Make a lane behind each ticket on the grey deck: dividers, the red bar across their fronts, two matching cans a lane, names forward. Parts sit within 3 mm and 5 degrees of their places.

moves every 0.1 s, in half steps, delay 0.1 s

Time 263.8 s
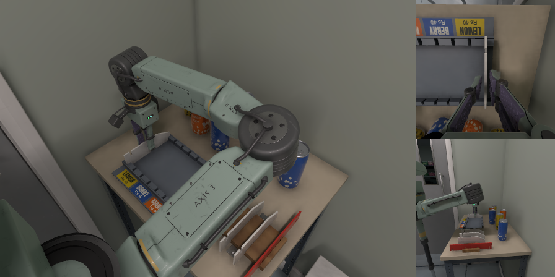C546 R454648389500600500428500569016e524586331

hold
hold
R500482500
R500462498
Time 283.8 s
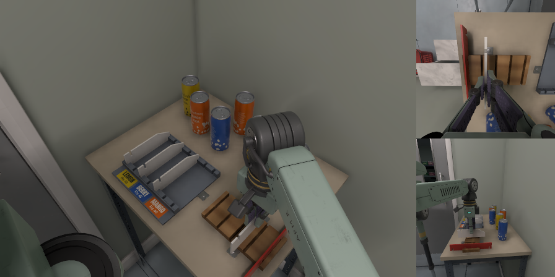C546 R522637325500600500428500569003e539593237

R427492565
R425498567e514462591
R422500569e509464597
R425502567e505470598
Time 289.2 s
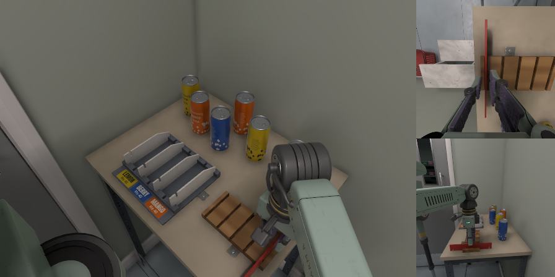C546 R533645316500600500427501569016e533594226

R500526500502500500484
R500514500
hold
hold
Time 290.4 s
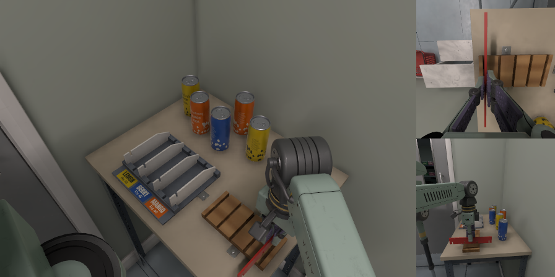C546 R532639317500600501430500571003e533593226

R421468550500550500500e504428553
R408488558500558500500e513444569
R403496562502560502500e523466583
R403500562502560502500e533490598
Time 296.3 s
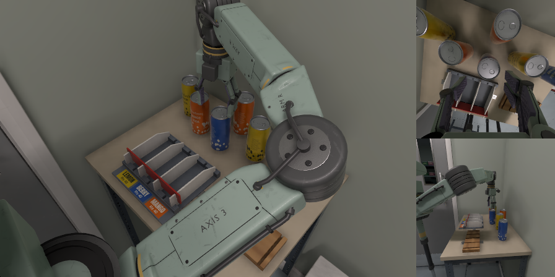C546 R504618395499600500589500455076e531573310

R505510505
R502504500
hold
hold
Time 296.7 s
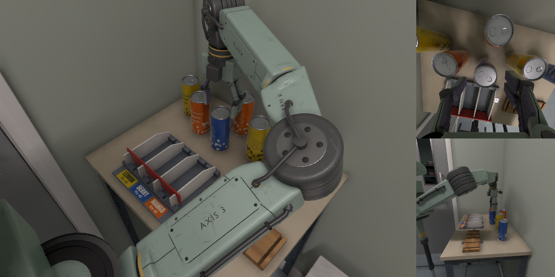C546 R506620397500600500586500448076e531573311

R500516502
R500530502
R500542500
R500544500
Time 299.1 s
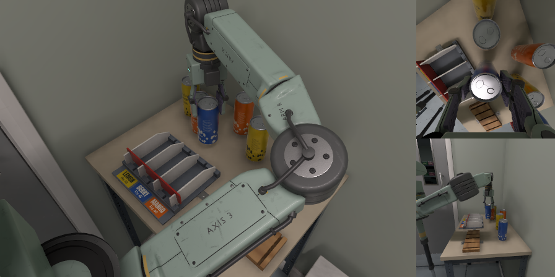C546 R496620393500600501593500538057e533579312

R470498487498416500500
R470498485500418502500
R474498488500426502500
R477498490500436500500e498496502
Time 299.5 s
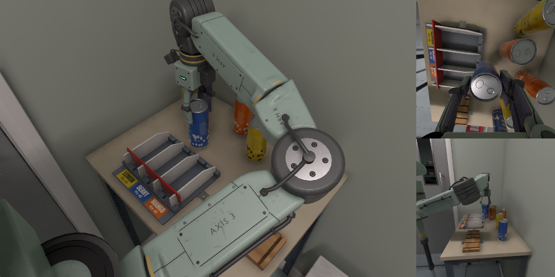C546 R490620390500600500553500585057e534583315

R485500494500456500500e497484495
R491498494500474500500e499490496
R496498497500488500500
hold
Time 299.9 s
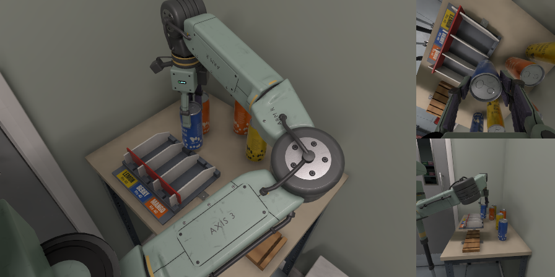C546 R486620388500600500519500598057e534582315

hold
R486498486500500500500
R470498469
R458498457
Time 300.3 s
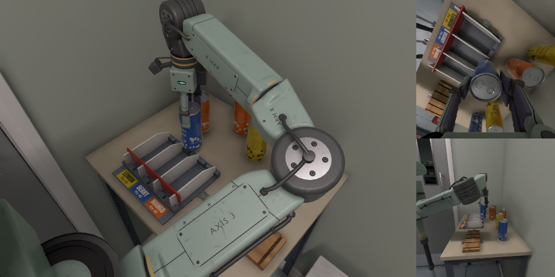C546 R485620387500600500518500598057e534582314

R451498450
R448498445
R450502446
R455514450
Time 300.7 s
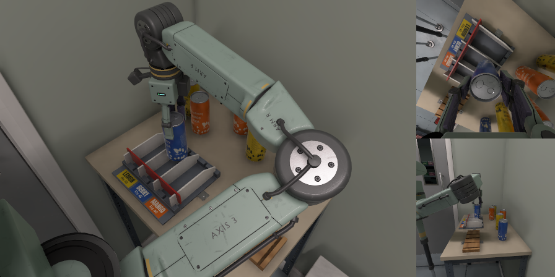C546 R475620376500600500518500598057e534580312

R465528462
R479536478
R491536491
R498526498
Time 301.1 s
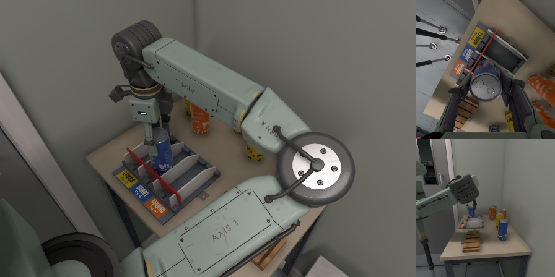C546 R467625368500600500518500598057e535580311

R500516500500500500510
R500508500500500500509
hold
hold
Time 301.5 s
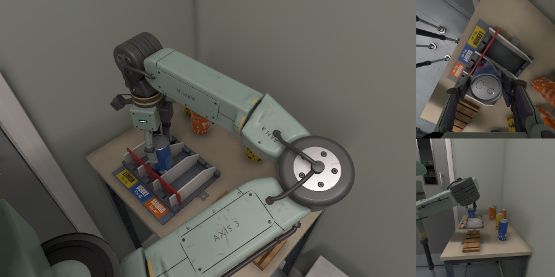C546 R467630368500600500518500598065e536582311

hold
hold
R500482500
R500462500
R501448504500502500500
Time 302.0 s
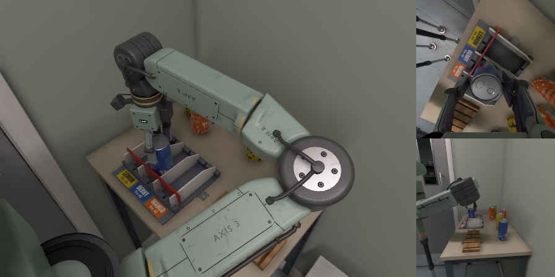C546 R467628368500600500518500598066e535582311

R506446513500508500500
R520458538500524498500
R533474562500540498500
R542490579500552500500
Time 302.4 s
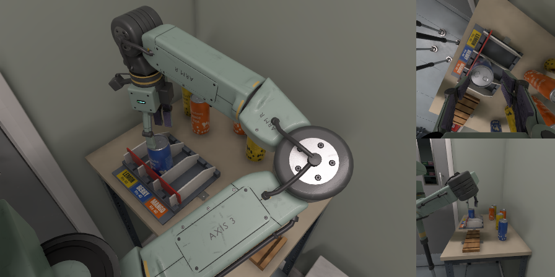C546 R469618372500600500526500596066e533576311

R547498588500558500510
R550500595502560498500
R546500592502558498500
R545502590502558498500
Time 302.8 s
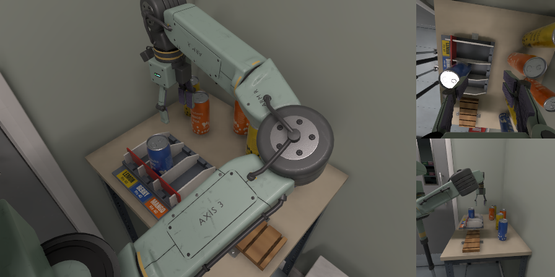C546 R479616390500600499563501578074e528573317

R545504588502558498500
R541508575502550498500
R531512560502538498500
R518516537502524498500
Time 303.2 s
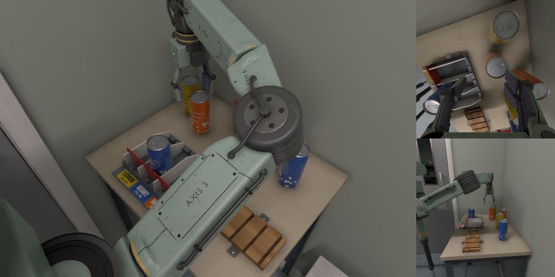C546 R488617408500600499589500546076e521573327

R509518520502514500500
R505514509
hold
hold
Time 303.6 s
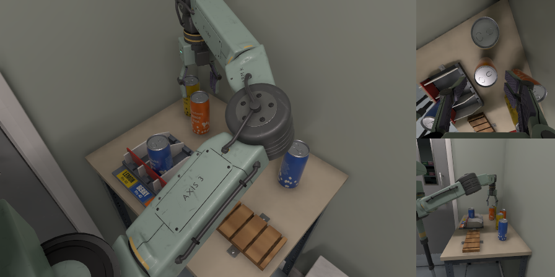C546 R491620414500600499594500534076e519575330

hold
hold
R500514500
R500530500
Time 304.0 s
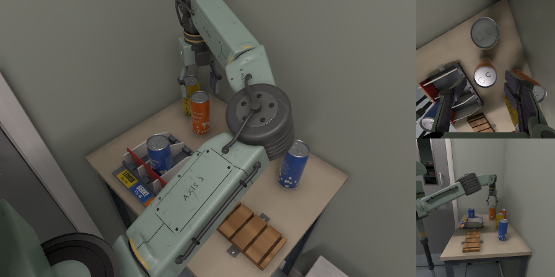C546 R491620414500600500594500534076e519575330

R500544500
R500544500
R498536500
R498522500
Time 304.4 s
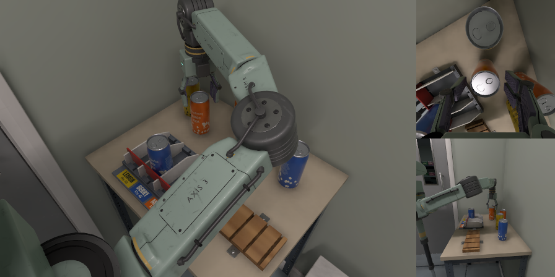C546 R491629414500600500594500534076e521578330

hold
hold
R500500500502500500474
hold
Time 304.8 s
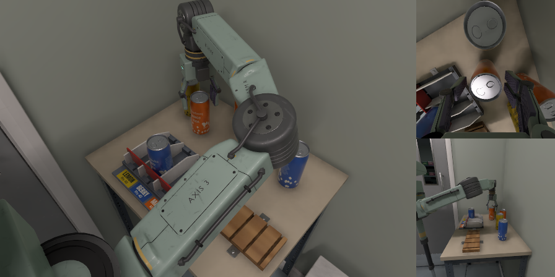C546 R491631414500600500594500534076e522579330

hold
hold
hold
hold
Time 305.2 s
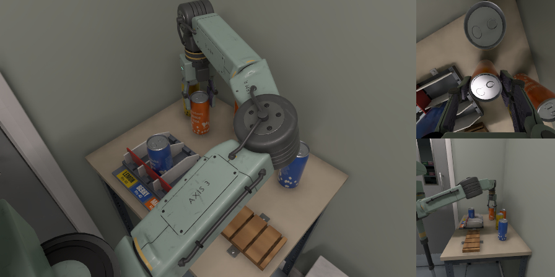C546 R491631414500600501594500534057e522579329

hold
hold
R500496500500500500490
R500482500
R500462498
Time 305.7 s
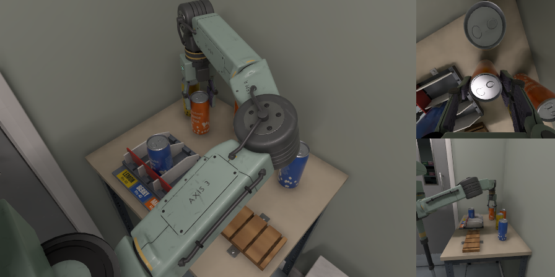C546 R491631414500600500594500534057e522579329

R501446496
R504442490500502500500
R508460477500506500500
R513482457500510498500
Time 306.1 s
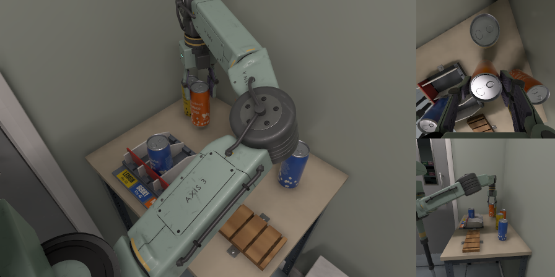C546 R491620412500600501594500533057e521575328

R517498432498516500500e541502448
R520498410498520502500e555516432
R522498400500522502500
R517498402500522500500
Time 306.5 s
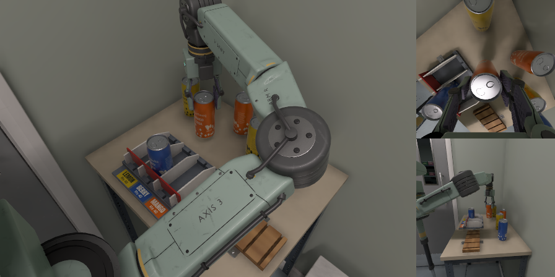C546 R495620397500600501598499521057e529575317

R510498412498520500500
R507498430498516500500
R503498452498512502500
R502498472498508502500
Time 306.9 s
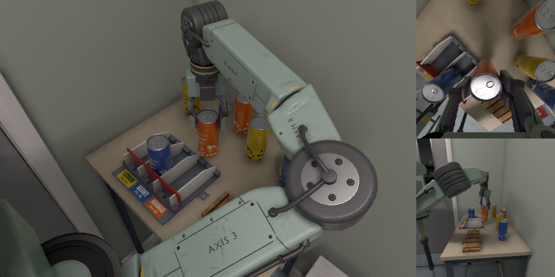C546 R497620379501600501600499508057e536573300

R500498488
hold
hold
hold
R488498488
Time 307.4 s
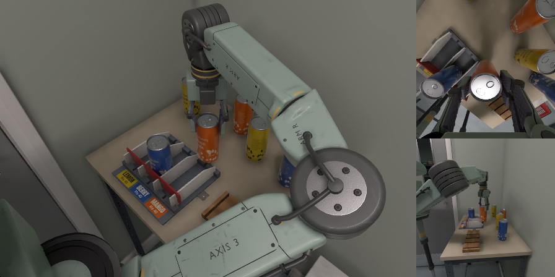C546 R497620377500600500600500505057e537573297

R476500474e509516495
R464498460e515528496
R457498453e510516489
R451498450
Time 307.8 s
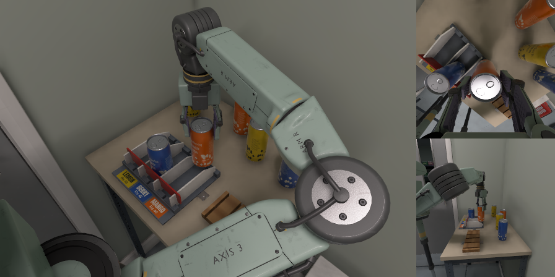C546 R493620372501600501600499505057e539576296

R451498450
R453500450
R458504457
R472518471
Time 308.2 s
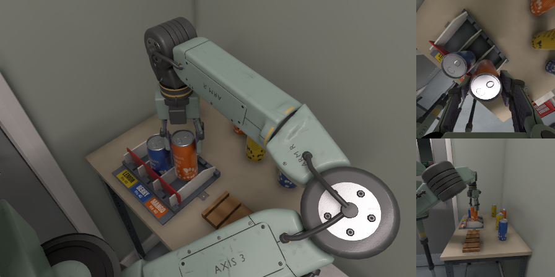C546 R482620361501600501600499505057e539574292

R488534488
R496538497
R500532500
R500522500
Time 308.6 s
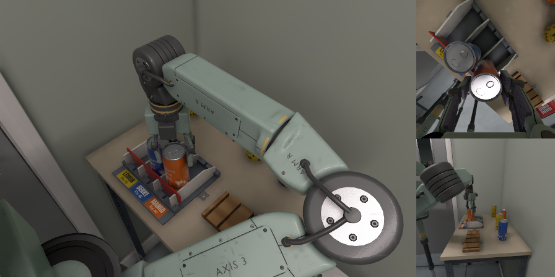C546 R479626357500600500600500505057e540576291

R500514500500500500510
R500506500500500500509
hold
hold
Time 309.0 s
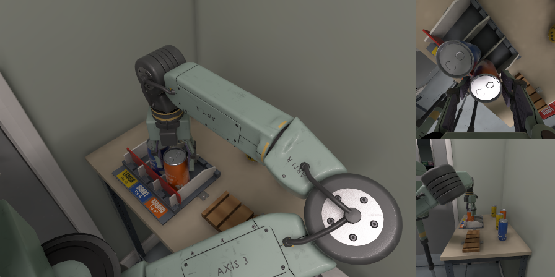C546 R479630357500600500600500505064e540577291

hold
hold
R500480500
R502460500
R504446503500504500500
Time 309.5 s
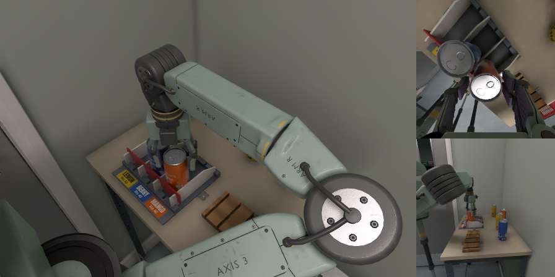C546 R479628357500600500600500505066e540576291

R508446511500512500500
R527458535500534500500e494492515
R544478555500554500500e498508526
R556492570498570500500e492496525
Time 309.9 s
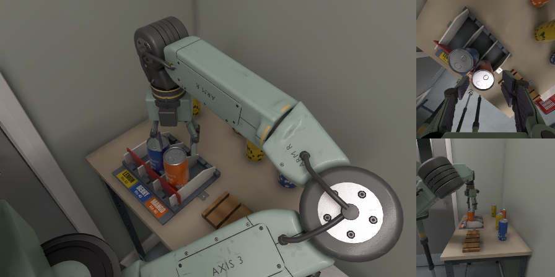C546 R481617360500600501600500493066e538573292

R559498576500578500510e489494529
R561500578500580498500e487494532
R563502579500578498500e490506539
R565500579502580498500e491514545
